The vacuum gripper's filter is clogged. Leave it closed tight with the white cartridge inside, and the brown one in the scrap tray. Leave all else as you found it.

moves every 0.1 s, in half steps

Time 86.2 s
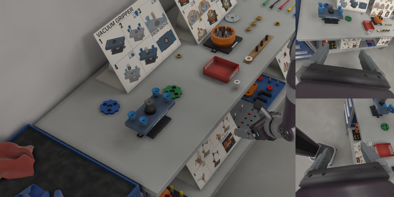C542 R623798629447571454421477556094e667693636 L560795536460560569582489557094e588691501

R503498501 L503498501
B500503500
B501512500
R499500498 L499500498 B503523500
B504534500
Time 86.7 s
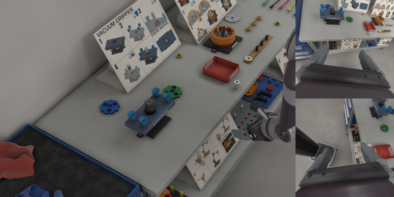C542 R618798627446571454421476556094e663693634 L555794534460560569582490557094e583691499

B505544500
B506553501
B507559501
B507562500
B507564500
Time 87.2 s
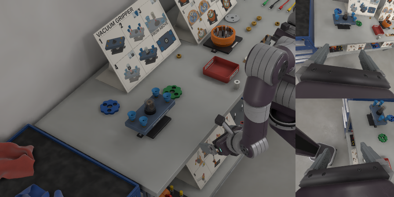C542 R589798614447571454421477556094e637693622 L527795521460560569582489557094e557691487

B507563501
B507560501
B506554500
B505547500
B504538500
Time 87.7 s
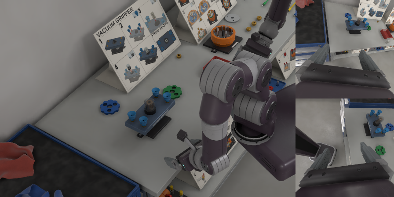C542 R562798602447571454420477556094e609693610 L500795509460560569582489557094e530691474

B503527500
B502515500
hold
hold
hold
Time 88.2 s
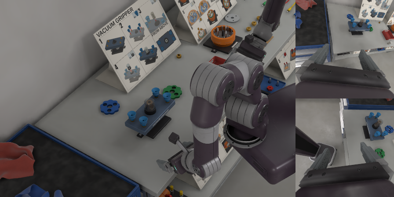C542 R558798600447571454421477556094e602693607 L496795507460560569582489557094e523691471

hold
hold
hold
hold
hold
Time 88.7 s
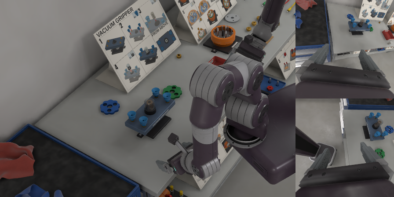C542 R557798600447571454420477556094e602693606 L495795507460560569582489557094e523691471

R484508508500512500460 L501502513488510507474
R464516513501524497460 L497506525478520514500
R454520517500528496468 L492508536473524517500
R453520520498528497500 L489510542474524519500
R455520519499530498500 L490510549476524518500
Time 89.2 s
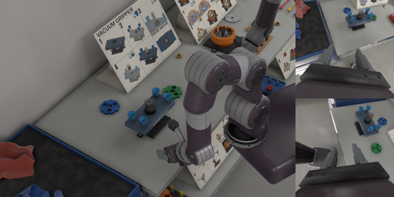C542 R547802604440572465433479572047e597696606 L493797515463568563591511541068e520689481

R456520516499530498500 L492510552475526516500
R458518517497530499500 L492510555475526516500
R457518518497530499500 L490510556476526515500
R457520518497528499500 L489510554476528515500
R456518516496528500500 L488510552476530515500
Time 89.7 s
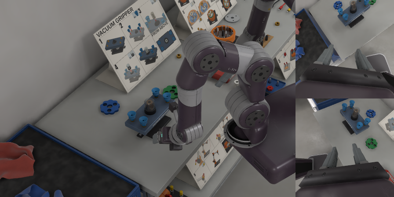C542 R535807608434572479454483587047e590701605 L490801529468577555595530513068e519688498

R457518515494530501500 L489510554478528514500
R458518517494530501500 L489510554478528514500e500500552
R458518517493528500500 L491510553479530511500e491500550
R457516515493528500500 L491510553479532511500e493500549
R457516515493528500500e483512492 L489510554479532511500e501506547
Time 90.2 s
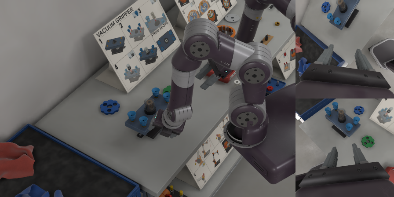C542 R523813613430571491477490597047e582707603 L487805544474585546590539479068e519688513

R460516515491528501500e472522489 L489510554479532511500
R460518515491528501500 L491508553480532510500
R460518515492528503500 L491510553481532507500
R462516514492526503500 L491512553481532507500
R467514511491524501500 L489510554481534507500
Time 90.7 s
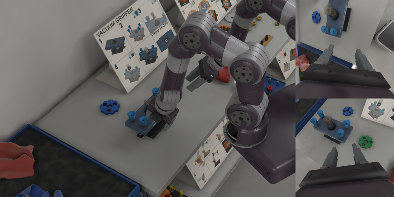C542 R512817617428570502501498600047e576713600 L483808558479591536575539447068e518691525

R481508507494516501500 L491508553481534507500
R495500503498506501500 L490510551483534506500
L491510553482534504500
L490508551483534503500
L492508543487530501500
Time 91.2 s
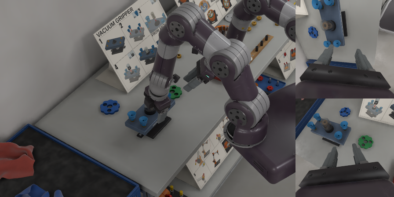C542 R510818618428570504506500600047e574715600 L481811571485595526555530422068e511692539

L492506536489524502500
L492502533492520503500
L495500534494520501500
L494500532494520501500
L493502530491520501500
